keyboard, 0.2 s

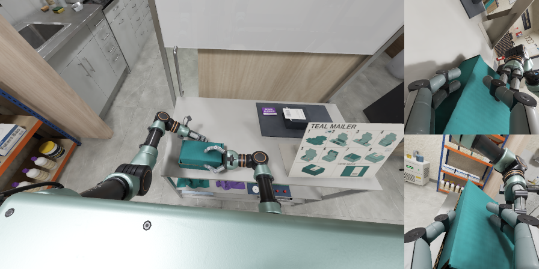R 23 655 268, -97 21 15, 6 -39 92, 51, tips 0 -34 145, 12 32 146, -12 37 147. L 9 669 377, 88 42 -21, 24 -78 -58, 36, tips 0 27 145, 12 -26 146, -12 -26 147. Base. Head 4 58. Camera 748, 0 85 52, 100 0 0

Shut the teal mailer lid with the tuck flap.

R> a1 f4 s6 k5 j1 thumb 0 -2 0 index 0 2 0 middle 0 1 1 L> x1
